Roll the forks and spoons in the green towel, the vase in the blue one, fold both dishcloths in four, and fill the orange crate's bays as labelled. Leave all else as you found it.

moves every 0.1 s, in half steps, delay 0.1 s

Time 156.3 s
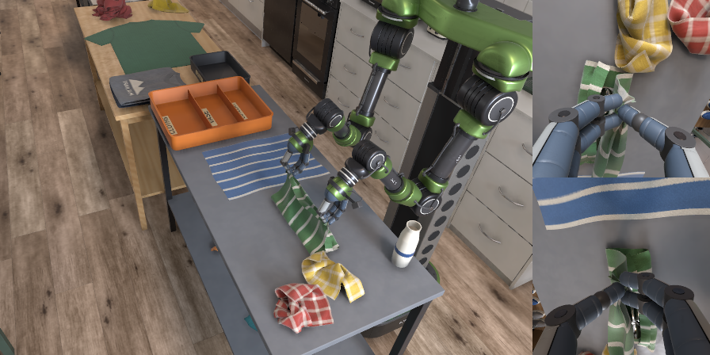C540 R537739531482598491589520541000t500495641i512507645m488506644e605743595 L561739475482598491418480446000t500505642i512493645m488494645e647745510

R537510519499500502500 L538510518499500502500
R537512519499500502500 L537512519498500504500
R536512517499500502500 L535512519
R536512517499500502500 L535512519
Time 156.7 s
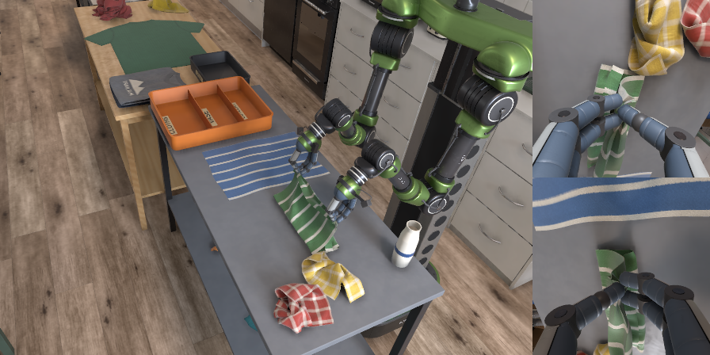C540 R544740534480598490588522541000t500495641i512507645m488506644e610746600 L568740478480598491419478446000t500505642i512493645m488494645e655747513

R536512517498500504500 L536512517499500502500
R534512516 L534512516
R525508514 L525508512499500502500
hold
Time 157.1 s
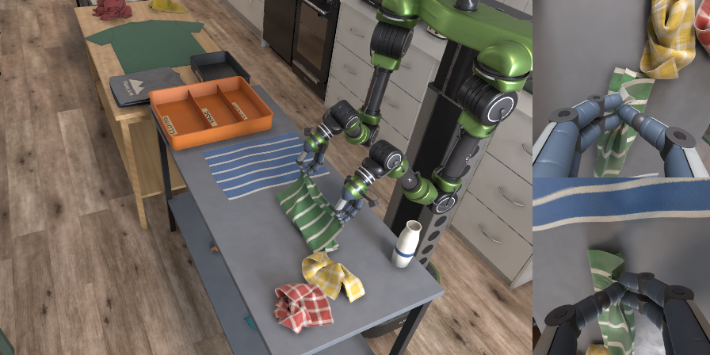C540 R551743537479597490588524541000t500495641i512507645m488506644e615747605 L574743481479597490419477446000t500505642i512493645m488494645e664748516

hold
hold
hold
hold
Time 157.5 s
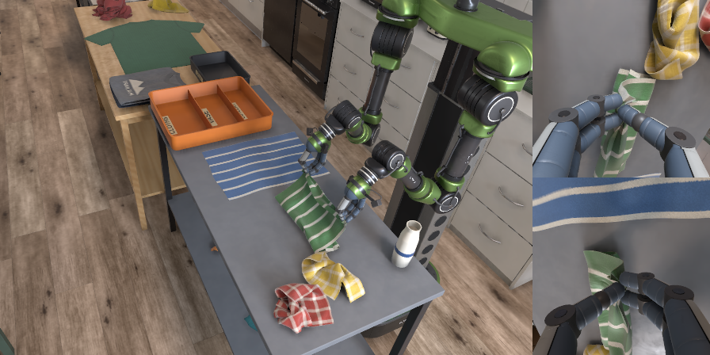C540 R552743537479597490588524541000t500495641i512507645m488506644e616747607 L576743482478597490419476446000t500505642i512493645m488494645e666748517

hold
R511506505 L512506508
R520514509501500498500 L521514512
R527520513 L529520513501500498500
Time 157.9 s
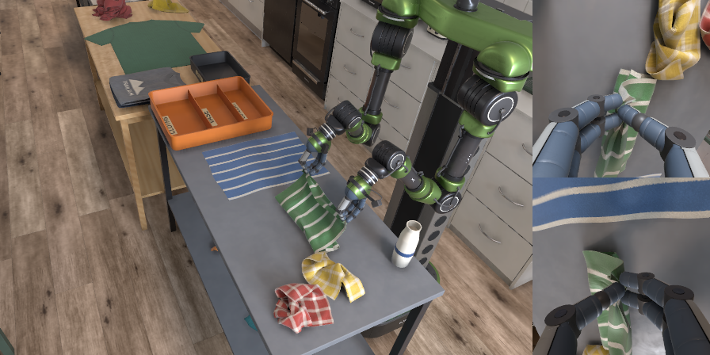C540 R553744538479597490588524541000t500495641i512507645m488506644e616747607 L577744482478597490419477446000t500505642i512493645m488494645e666748517

R530520516501500498500 L529520513
R528520515501500498500 L529520513502500496500
R528520515 L528520515
R527520513502500496500 L528518515
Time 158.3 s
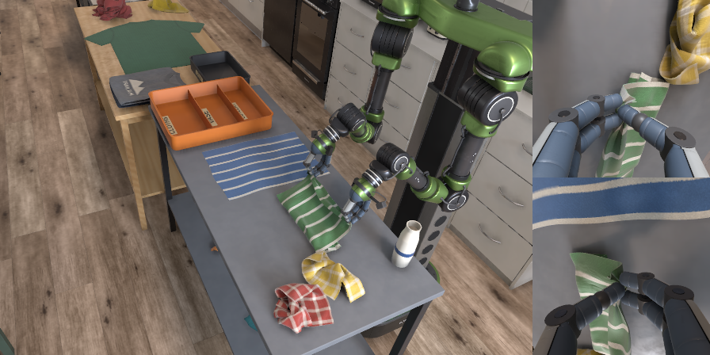C540 R558748540480597490588522541000t500495641i512507645m488506644e620748612 L582748485480598491419478446000t500505642i512493645m488494645e673748519

R527520513 L529518513501502498500
R524518511502500496500 L525518512
R521518512 L522518510502500496500
R519518511501500498500 L519518511
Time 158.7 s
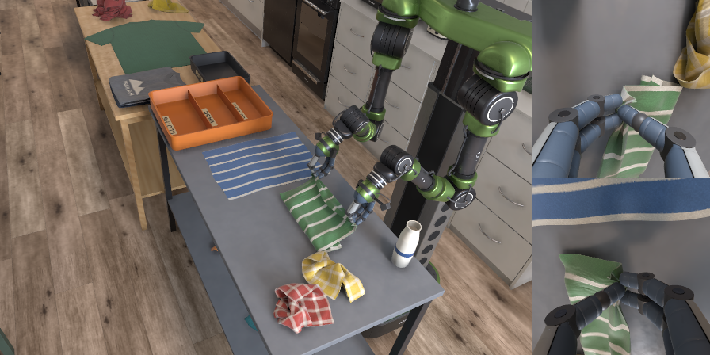C540 R562751542482598491589520542000t500495641i512507645m488506644e623748616 L586751487481598491418479447000t500505642i512493645m488494645e680748521

R518518508501500498500 L517518510
R518518508 L518518508501500498500
R516516508501500498500 L518518508
R518516508501500498500 L518516508501500498500
